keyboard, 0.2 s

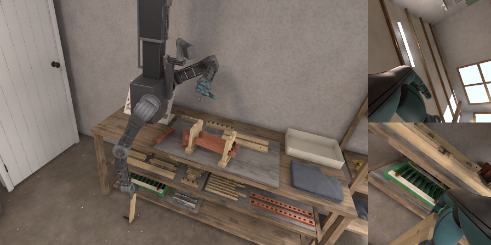R -273 1470 1229, -1 100 -1, 35 1 94, 34, tips 15 14 124, 15 81 125, 6 45 62, -10 43 55. L 172 462 1018, 50 0 -87, 76 47 44, 22, tips 16 -21 124, 15 -72 125, 7 -43 74, -10 -40 66. Base. Camera 1811, 5 52 85, 100 -9 0

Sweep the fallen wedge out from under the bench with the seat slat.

R> x15 B -50 6 0.0
